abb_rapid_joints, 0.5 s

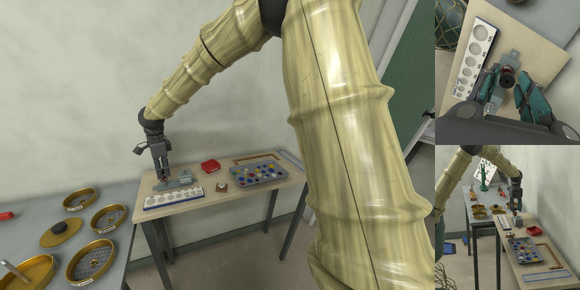R joints 150 6 29 104 -23 -54 123, 687 -17 85, 0 0 -100, 100 8 0, 39. Torso joints 437. Camera 134 -36 465, 82 -35 -46, -39 -92 0
MoveAbsJ [150.4,5.8,29.2,104.0,-22.9,-53.8,123.2], vmax, fine, tool0;
g_MoveTo 38.9;
Set_torso [436.6];

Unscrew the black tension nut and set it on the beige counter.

MoveAbsJ [150.6,5.5,28.9,104.1,-22.7,-53.4,123.5], vmax, fine, tool0;
g_MoveTo 15.1;
